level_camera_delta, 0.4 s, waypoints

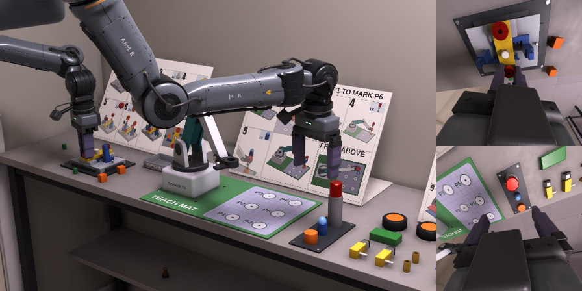R 207 568 1478, 0 100 0, 63 0 -77, 94. L -403 677 1921, 0 100 0, 52 0 -86, 23. Base. Camera 732, -1 33 94, 100 3 0

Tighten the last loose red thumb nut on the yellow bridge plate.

R500500500 L500500500500536500492 B500500500
